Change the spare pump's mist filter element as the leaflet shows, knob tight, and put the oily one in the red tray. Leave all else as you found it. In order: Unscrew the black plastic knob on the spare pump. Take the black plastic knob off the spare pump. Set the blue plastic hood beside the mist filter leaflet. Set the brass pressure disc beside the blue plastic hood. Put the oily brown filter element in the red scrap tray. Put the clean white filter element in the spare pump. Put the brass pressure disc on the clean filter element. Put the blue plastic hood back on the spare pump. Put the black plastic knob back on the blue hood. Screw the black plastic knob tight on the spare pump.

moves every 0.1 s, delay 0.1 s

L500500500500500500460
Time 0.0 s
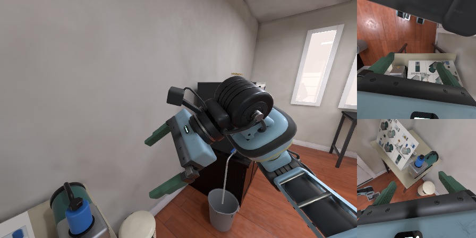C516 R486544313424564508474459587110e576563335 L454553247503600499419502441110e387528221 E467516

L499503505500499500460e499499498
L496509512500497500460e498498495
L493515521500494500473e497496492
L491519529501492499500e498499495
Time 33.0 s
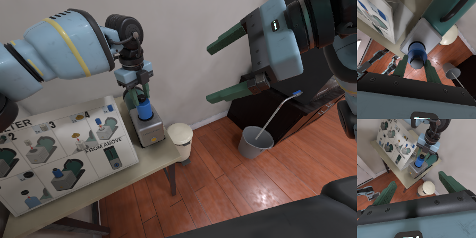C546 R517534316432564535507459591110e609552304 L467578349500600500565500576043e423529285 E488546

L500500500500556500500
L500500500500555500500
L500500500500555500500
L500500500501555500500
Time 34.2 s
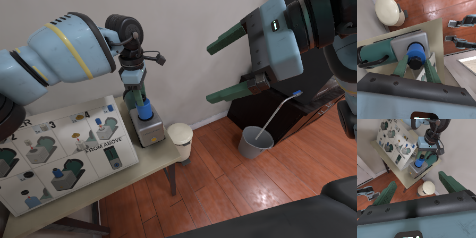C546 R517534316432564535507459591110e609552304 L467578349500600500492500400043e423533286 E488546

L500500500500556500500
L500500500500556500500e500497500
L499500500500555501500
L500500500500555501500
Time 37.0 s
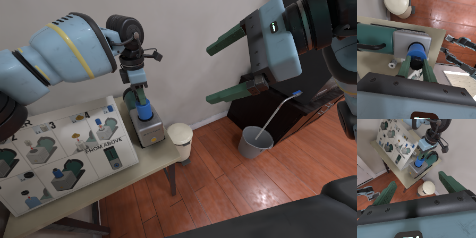C546 R517534316432564535507459591110e610553303 L467578349500600500549500413030e424533286 E488546

L500500497501444500500
L500500497500445500500
L500500497500445500500
L500500497500445500500
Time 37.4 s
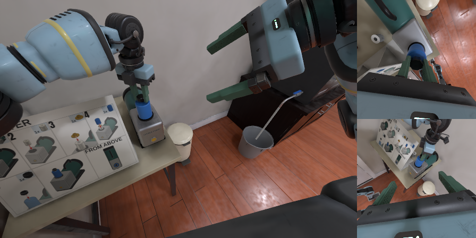C546 R517534316431564535507459591110e609552304 L467577349500600500599500489030e424531285 E488546

L500499497500445500500
L501499497500445499500
L501499497500445499500
L501498497500444500500
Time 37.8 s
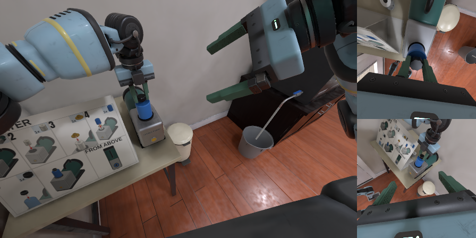C546 R517534316432564535507459591110e609552304 L466577349500600500582500558030e424530285 E488546

L502498497500444500500
L502498497501445499500e498493499
L502499498500445499500
L502498498499445499500
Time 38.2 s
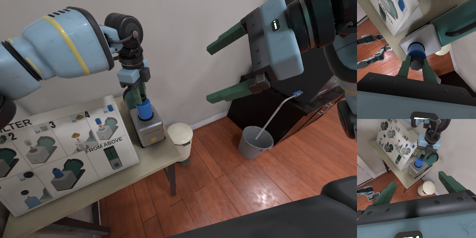C546 R517534316432564535507459591110e610553304 L466577349500600501511499599030e423529285 E488546

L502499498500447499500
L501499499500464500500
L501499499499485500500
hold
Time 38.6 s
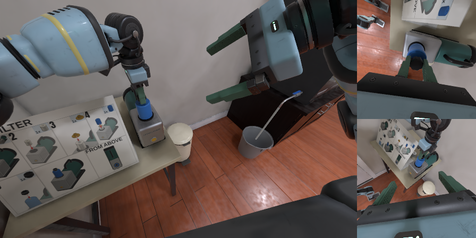C546 R517534316432564535507459591110e610553304 L467577349500600500450500587030e424527285 E488546

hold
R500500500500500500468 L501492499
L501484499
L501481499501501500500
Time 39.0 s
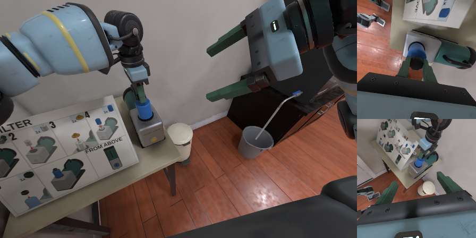C546 R517534316432564535507459591087e610552304 L467574349500600500449500586030e424526285 E488546

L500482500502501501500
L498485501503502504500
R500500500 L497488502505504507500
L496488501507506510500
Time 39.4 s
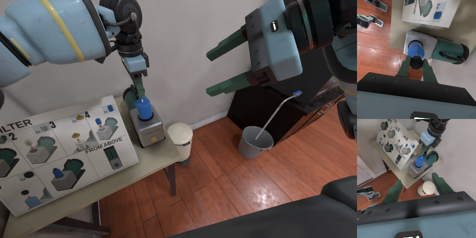C546 R517534316432564535507459591078e610553304 L466567349494600505452493588030e425521284 E488546

R499501500 L494487500508506511500
R493506504499502501500 L493488500507506510500
R486514509497505502500 L492490499506506509500
R479522515495507503500 L491492498505507509500
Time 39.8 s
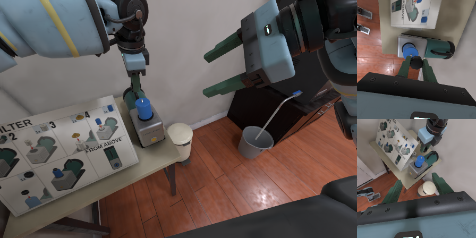C546 R515536318432564535510460591078e609553304 L464563349481597515462478590030e424517282 E488546

R473528518493509504500 L489494495504507509500
R468531520492511504500 L486497491504508510500
R467532521493511505500 L483498486505509511500
R466533521493511505500 L479502479505510512500
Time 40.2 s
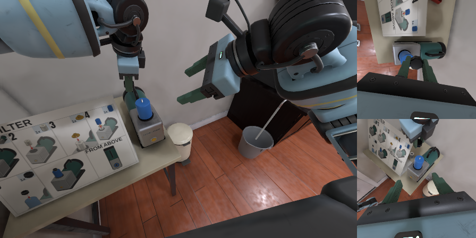C546 R501550327434564539527472592078e598562308 L458560345468591527479466592030e418512278 E488546

R466534521493511505500 L476506472504510514500
R466534522493511505500 L474510466504509515500e475489483
R467534523493511505500 L474512463504509515500e476489482
R467534523493511505500 L474513460503509515500e477491482
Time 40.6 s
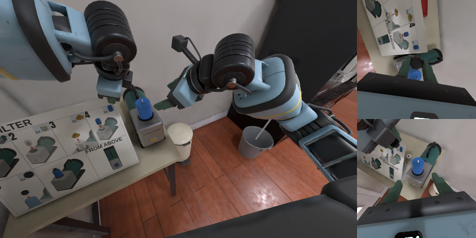C546 R488564335436564542541483590078e589569309 L448563334456581538498457590030e409508272 E488546

R467533523493511505500 L474513458502508515500
R470531521493511505500 L475513460501508514500
R475526519495509505500 L478510465499507512500
R481520515496507504500 L483507473497506508500
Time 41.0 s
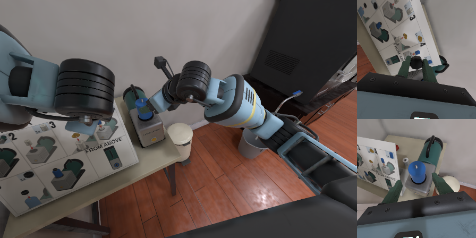C546 R474578344438564545556496583078e577578309 L437568316445569547520456588030e400506265 E488546

R488513510497505503500 L489503483497504505500
R494506505 L495501492
L499500498499500501500
R501500501
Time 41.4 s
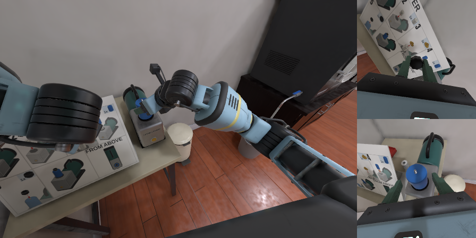C546 R470583348439564546560500580078e571581308 L433570310443567548527461588030e395505262 E488546

R501500501
hold
hold
R496506504
R492512508
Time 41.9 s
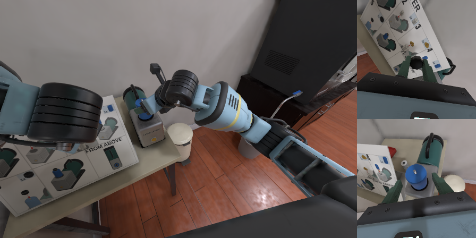C546 R470583348439564546560500580078e571582308 L433570310443567547527461588030e395505262 E488546

R488516510
R486516511
R488514509
R491510507
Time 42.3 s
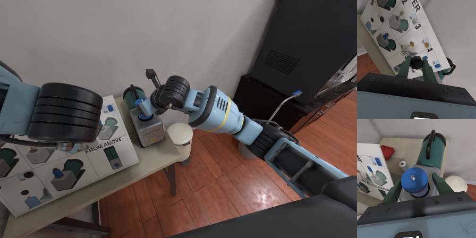C546 R464590353439564546560500580078e566584307 L433570310443567547527461588030e396505262 E488546

R495505504
hold
hold
hold
R500500500500500500470
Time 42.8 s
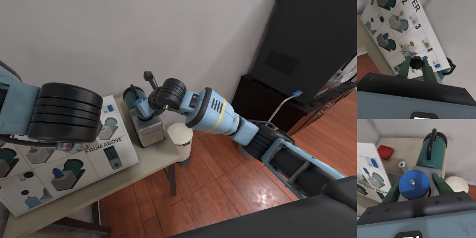C546 R463592354439564546560500580078e565584307 L433570310443567547527461588030e396505262 E488546

hold
hold
hold
hold
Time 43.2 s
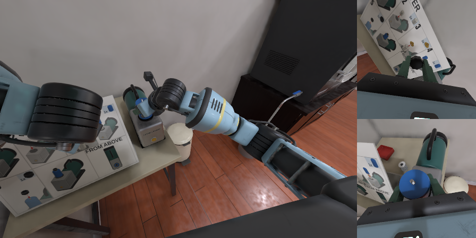C546 R463592354439564546560500580055e565584307 L433570310443567547527461588030e396505262 E488546

hold
R501494500
R501485500500500500490
R500475500
R500468500
R500466499
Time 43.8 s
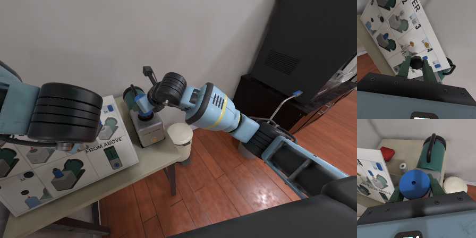C546 R463586354439564547560500580055e564581308 L433570310443567547527461588030e396505262 E488546

R500465500
R500469498
R501477495500498500500
R502489487500496500500
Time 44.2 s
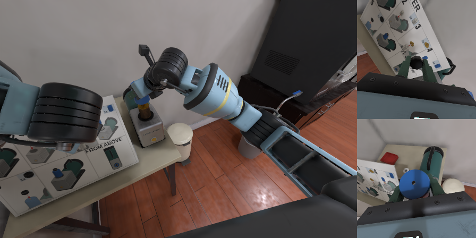C546 R463571354439564546560500580055e562573312 L433570310443567547527461588030e396505262 E488546

R503502478500495500500
R504517469500494500500
R505528465500494500500
R504535465500495500500
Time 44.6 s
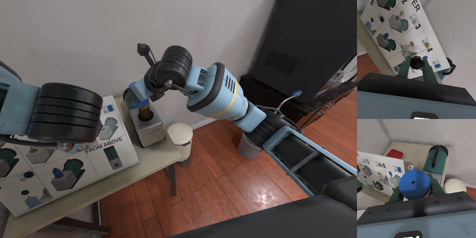C546 R464571345435564542554500584055e565575311 L433570310443567547527461588030e396505262 E488546

R503538468500495500500
R501542473499495500500
R500545477499495499500
R499547482500495500500
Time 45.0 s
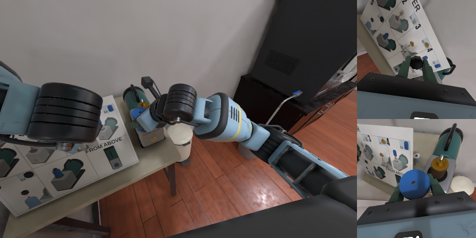C546 R465588331432564537548500588055e571587305 L433570310443567547527461588030e395505262 E488546

R499548487500495500500
R498550491500494500500e512518485
R497550494500494500500e510515487
R497547496500494501500e507514488
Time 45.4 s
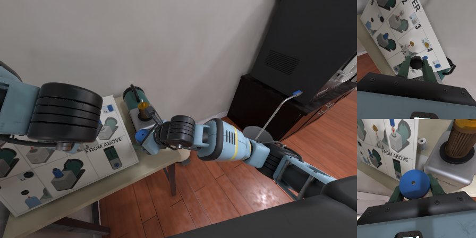C546 R465609324430564531540500591055e576597298 L433570310443567547527461588030e395505262 E488546

R497542498500494501500e505511490
R498534499500495500500
R499524500
R500514500500499500500
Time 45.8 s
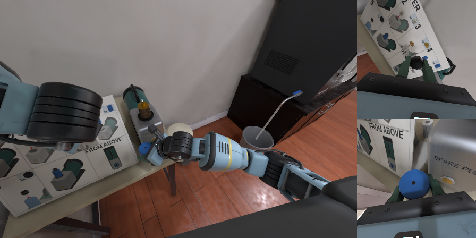C546 R464628323427564525533500595055e578601294 L433569310443567547527461588030e395505261 E488546

R500506499
hold
hold
hold
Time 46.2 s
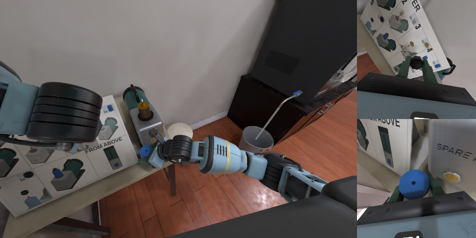C546 R464632323427564524532500595055e578602293 L433569310443567547527461588030e396505261 E488546

R500500501
R500502501
R500504500
R500505499
R500505500
